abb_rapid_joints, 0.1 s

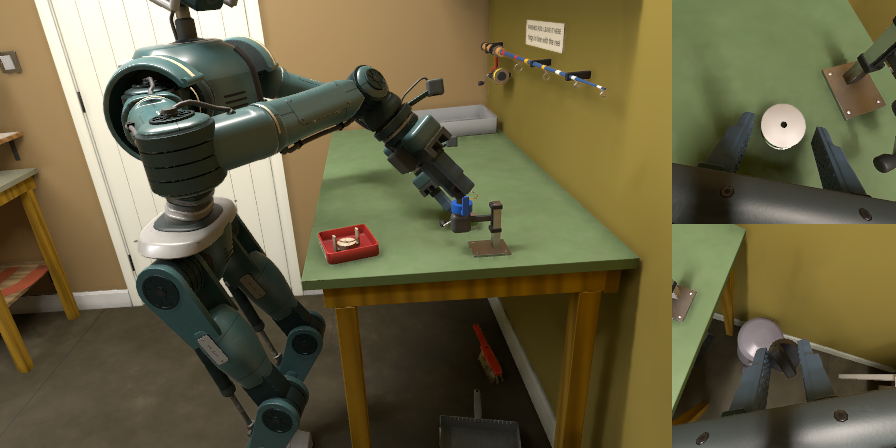R joints 89 61 -87 118 -126 71 -155, 537 -252 224, 67 -1 -75, 46 -79 42, 28. L joints 64 35 -86 97 -145 51 52, 568 80 45, 61 -28 -74, -41 -91 0, 57. Torso joints 412. Base. Camera 483 -991 503, -18 90 -41, 98 15 -10
T_ROB_R: MoveAbsJ [89.5,61.0,-87.0,117.9,-125.6,71.1,-155.4], vmax, fine, tool0;
T_ROB_R: g_MoveTo 27.7;
T_ROB_L: MoveAbsJ [63.8,35.2,-86.1,96.9,-145.2,50.9,52.3], vmax, fine, tool0;
T_ROB_L: g_MoveTo 57.5;
Set_torso [412.4];
Set_base [0.0,0.0,0.0];

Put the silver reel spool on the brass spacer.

T_ROB_R: g_MoveTo 22.0;
T_ROB_L: MoveAbsJ [63.0,33.3,-86.3,93.4,-145.7,49.1,51.6], vmax, fine, tool0;
Set_base [0.1,0.0,0.0];
